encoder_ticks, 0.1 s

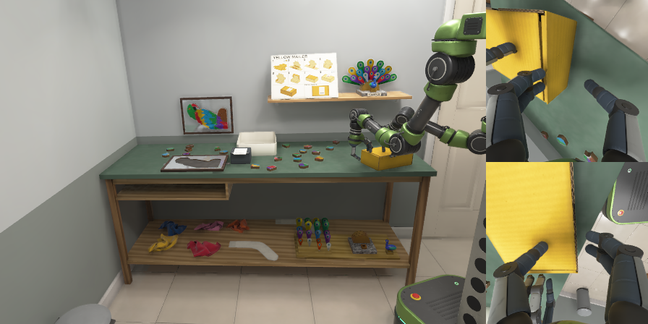R joints -36 13 99 -26 -75 -145, 539 45 95, 8 0 -100, -100 1 -8, 57, tips 0 -38 146, 12 36 147, -12 36 147. L joints -1 22 86 -8 -105 -88, 608 156 80, 7 -53 -85, -3 85 -53, 60, tips 0 36 146, 12 -40 147, -12 -42 147. Torso joints 636. Base. Camera -906 1356 703, 90 -29 -33, -32 -95 -4
1639,2198,3170,1755,1196,397,57,0,-38,146,12,36,147,-12,36,147,2039,2294,3021,1953,854,1048,60,0,36,146,12,-40,147,-12,-42,147,636,0,0,2048

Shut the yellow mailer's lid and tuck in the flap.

1646,2207,3148,1773,1188,392,55,0,-35,146,12,36,147,-12,36,147,2073,2255,3072,2014,867,1135,51,0,24,146,12,-42,146,-12,-42,147,636,0,0,2048
